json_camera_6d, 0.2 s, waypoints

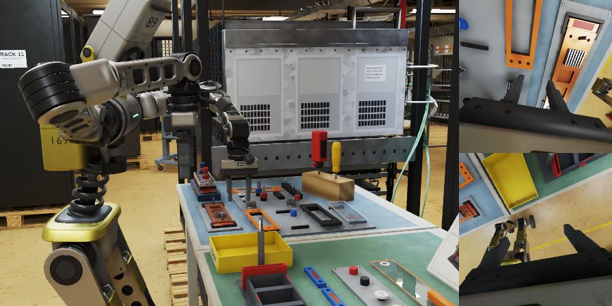R -91 29 961, 2 98 17, 2 17 -98, 110. L 30 135 1387, 1 99 16, -99 4 -13, 46. Base. Camera 424, -2 -98 -17
{"right": {"position": [-0.091, 0.029, 0.961], "rotation": [1.000, -0.025, 0.017, 0.021, 0.173, -0.985], "gripper": 0.110}, "left": {"position": [0.030, 0.135, 1.387], "rotation": [0.135, 0.162, -0.978, -0.991, 0.036, -0.131], "gripper": 0.046}, "base": [0.000, 0.000, 0.000]}

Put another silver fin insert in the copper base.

{"right": {"position": [-0.091, 0.029, 0.961], "rotation": [1.000, -0.025, 0.017, 0.021, 0.173, -0.985], "gripper": 0.110}, "left": {"position": [0.059, 0.129, 1.421], "rotation": [0.105, 0.169, -0.980, -0.994, 0.037, -0.100], "gripper": 0.046}, "base": [0.000, 0.000, 0.000]}
